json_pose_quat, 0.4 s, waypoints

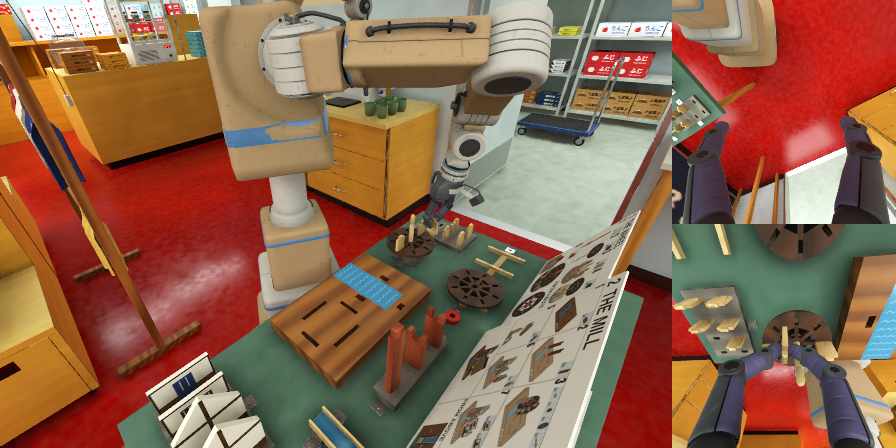R 337 -215 129, -8 21 -97, -92 -39 -1, 0, tips 0 -8 145, 0 9 146. L 318 316 364, 0 0 -100, -1 100 0, 126, tips 0 75 146, 0 -74 147. Base. Camera -70 -834 597, 20 81 -55, 96 -27 -4
{"right": {"position": [0.337, -0.215, 0.129], "rotation": [0.065, -0.829, 0.548, 0.093], "gripper": 0.000, "thumb": [0.000, -0.008, 0.145], "index": [0.000, 0.009, 0.146]}, "left": {"position": [0.318, 0.316, 0.364], "rotation": [0.001, -0.003, 1.000, -0.001], "gripper": 0.126, "thumb": [0.000, 0.075, 0.146], "index": [0.000, -0.074, 0.147]}, "base": [0.000, 0.000, 0.000]}

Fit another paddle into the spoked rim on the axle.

{"right": {"position": [0.321, -0.227, 0.105], "rotation": [0.064, -0.856, 0.501, 0.111], "thumb": [0.000, 0.004, 0.139], "index": [0.000, -0.011, 0.136]}, "left": {"position": [0.319, 0.316, 0.363]}}
